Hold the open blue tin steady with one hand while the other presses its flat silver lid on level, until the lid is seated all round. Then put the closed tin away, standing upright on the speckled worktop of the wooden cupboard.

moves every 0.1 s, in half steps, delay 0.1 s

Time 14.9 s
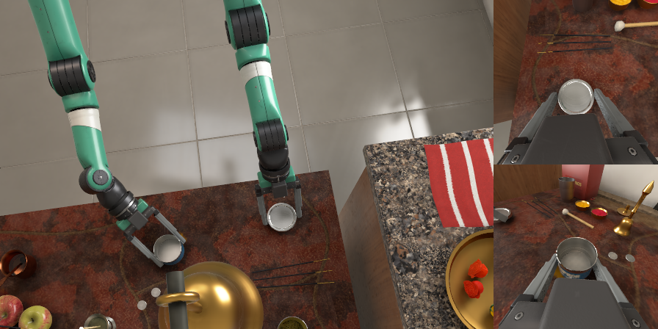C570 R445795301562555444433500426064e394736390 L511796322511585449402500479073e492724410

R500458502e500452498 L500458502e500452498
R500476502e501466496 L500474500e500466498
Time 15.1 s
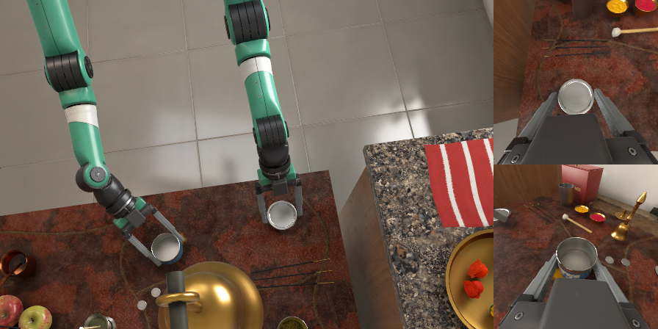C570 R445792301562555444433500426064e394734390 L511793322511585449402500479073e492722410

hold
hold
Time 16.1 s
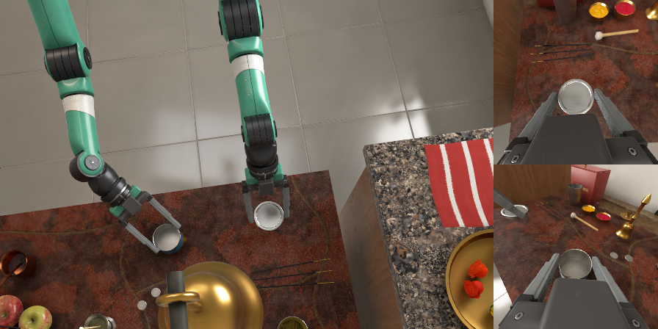C570 R442791312566553448438499421064e390741402 L498790320506585448401500489073e487719410

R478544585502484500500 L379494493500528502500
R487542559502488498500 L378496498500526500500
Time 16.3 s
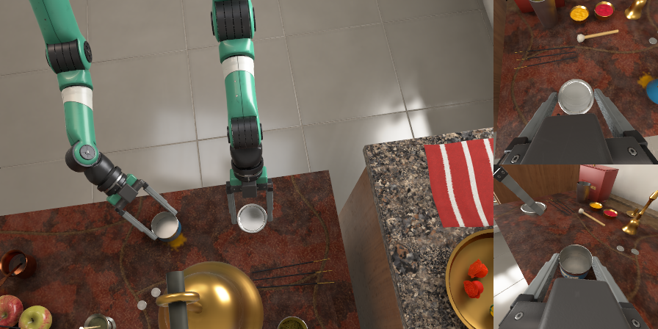C570 R439796322568555452442500418064e388744409 L487789320501585448400500497073e483720410

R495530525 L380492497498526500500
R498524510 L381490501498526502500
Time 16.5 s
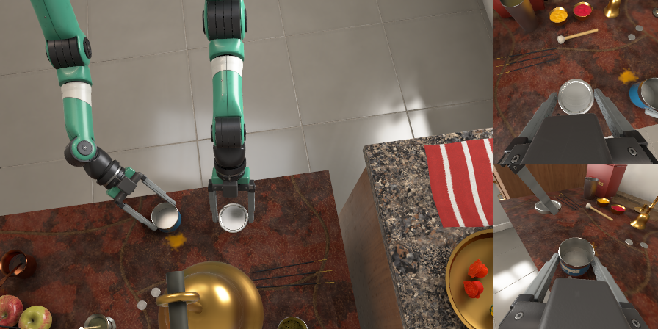C570 R439799324570554454445500417064e387745410 L476789319497585448400500505073e478721410

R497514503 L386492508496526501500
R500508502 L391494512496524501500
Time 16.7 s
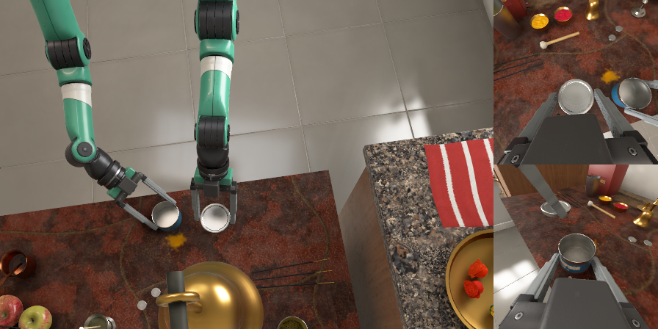C570 R439800325570554454445500417064e387745409 L465788320493585447401500513073e474722411

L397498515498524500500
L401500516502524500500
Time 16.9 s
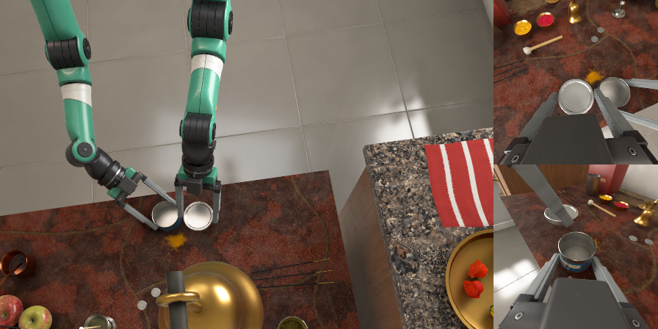C570 R439801325570554454445500417064e387745409 L456788321489584447402500521073e470723413

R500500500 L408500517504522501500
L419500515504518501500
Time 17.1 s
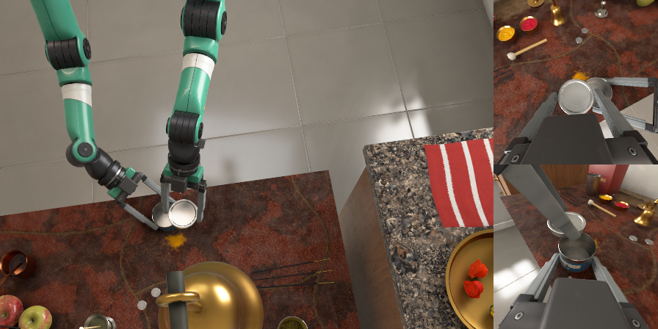C570 R439801325570554454445500417064e387745409 L447788322485585449404500528073e467722412

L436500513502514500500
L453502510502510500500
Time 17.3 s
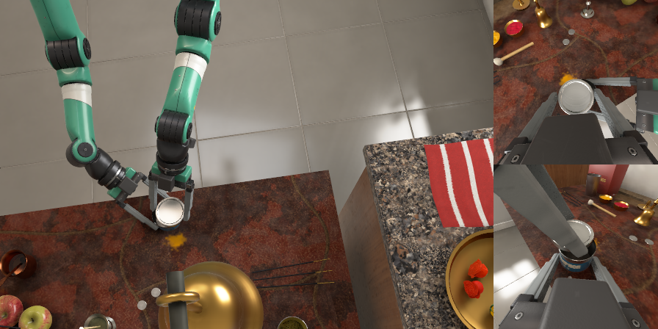C570 R439801325570554454445500417064e387745409 L442788323483585450405500531073e466722412

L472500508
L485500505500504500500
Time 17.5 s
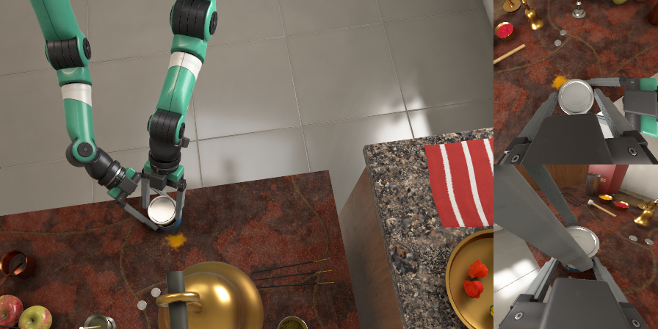C570 R439801325570554454445500417064e387745409 L438788324482585451406500534073e464721412

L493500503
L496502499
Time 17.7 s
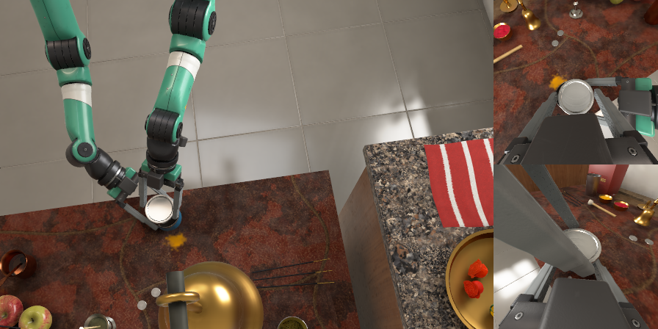C570 R439801325570554454445500417064e387745409 L437788325482585451406500535073e463721412

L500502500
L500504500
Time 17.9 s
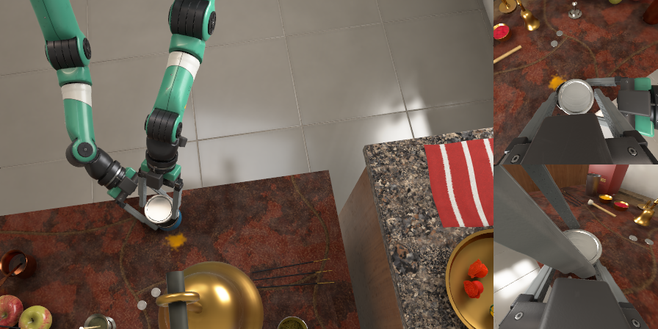C570 R439801325570554454445500417064e387745409 L436788325481585451406500535073e463721412

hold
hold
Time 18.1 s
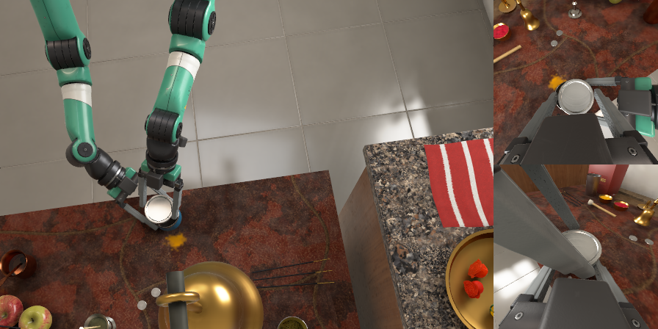C570 R439801325570554454445500417064e387745409 L436789325481585451406500535073e463720412

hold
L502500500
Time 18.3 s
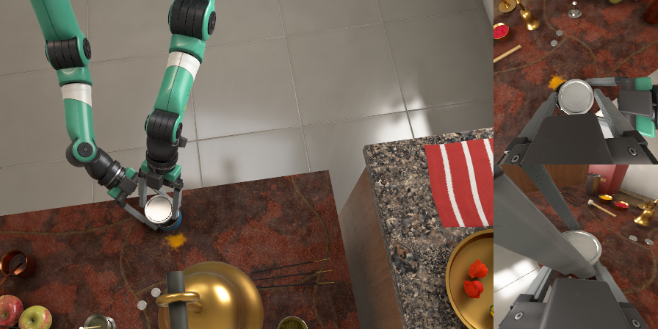C570 R439801325570554454445500417064e387745409 L436788325481585451406500535073e463720412

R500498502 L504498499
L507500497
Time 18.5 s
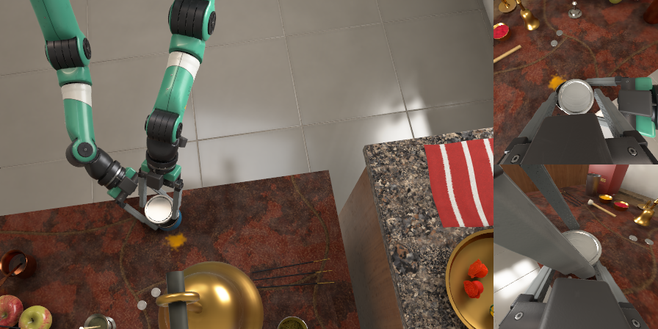C570 R439801325570554454445500417064e387745410 L437788325481585451406500535073e463721412

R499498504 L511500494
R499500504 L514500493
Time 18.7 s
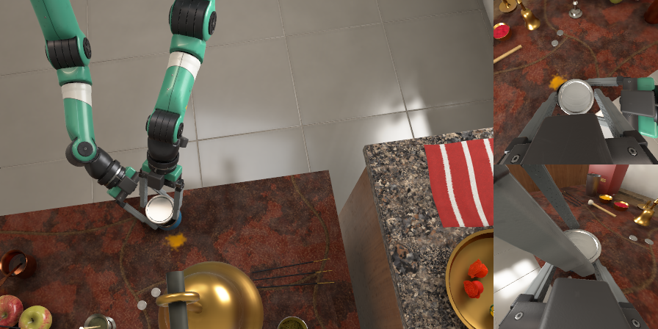C570 R439800325570554454445500417064e387745410 L437788324481585451406500535073e463720412

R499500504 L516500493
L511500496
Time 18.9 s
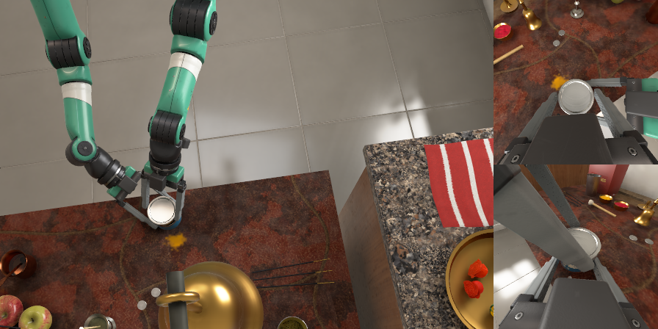C570 R438801326570554454445500417064e387745410 L438788324481585451406500535073e464720411

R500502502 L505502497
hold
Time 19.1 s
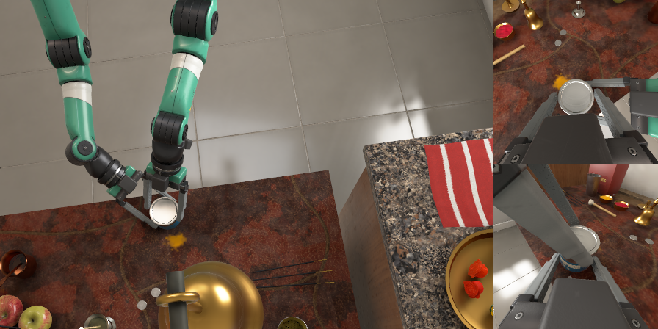C570 R438801326570554454445500417064e387745411 L439789324481585451406500535073e464719411

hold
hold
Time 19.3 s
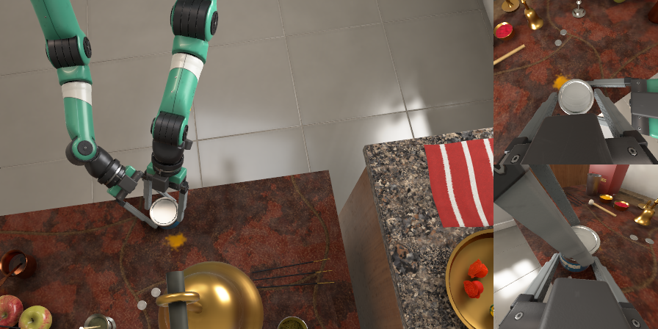C570 R438801326570554454445500417064e387745411 L439789323481585451406500535073e464719410

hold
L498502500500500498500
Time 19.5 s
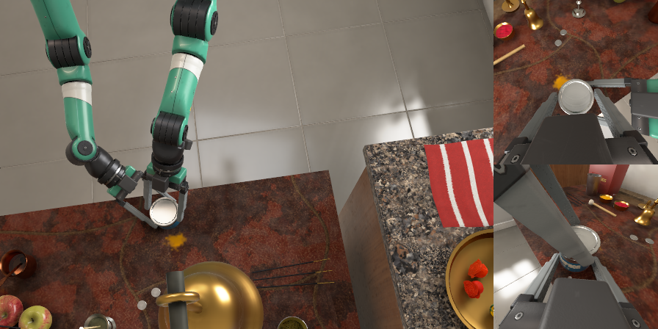C570 R438801326570554454445500417064e387745411 L439789323481585451406500535073e464719410

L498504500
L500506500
